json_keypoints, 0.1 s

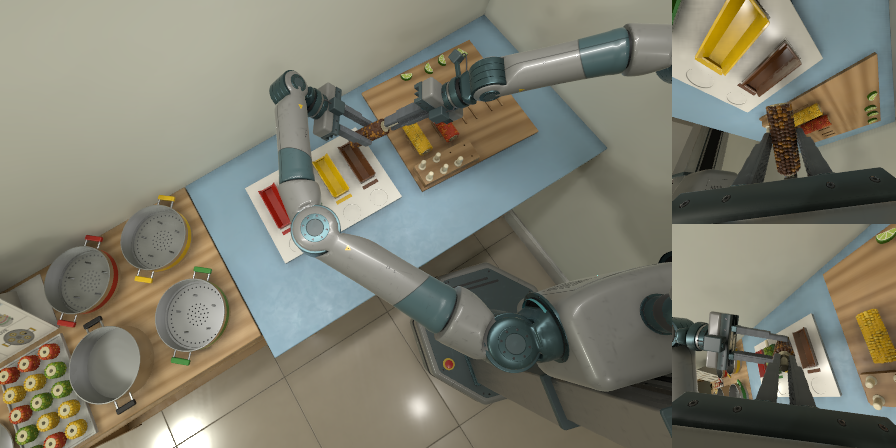R 638 280 233, 24 66 -71, -22 -67 -71, 14. L 659 342 178, -24 -66 -71, 94 -34 -1, 46. Base. Camera 187 499 1086, 26 -1 -96, -27 -96 -7
{"right": {"points": [609.1, 199.8, 317.6, 642.2, 291.0, 244.9, 634.6, 268.2, 220.8]}, "left": {"points": [688.6, 420.6, 263.8, 690.2, 330.5, 178.1, 628.6, 352.8, 178.5]}, "base": [0.0, 0.0, 0.000]}

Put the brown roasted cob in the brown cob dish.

{"right": {"points": [612.3, 208.4, 308.1, 644.4, 294.9, 230.7, 639.9, 281.5, 216.5]}, "left": {"points": [688.3, 417.7, 266.8, 683.4, 328.5, 182.3, 633.6, 347.0, 182.4]}, "base": [-0.1, 0.2, 0.000]}
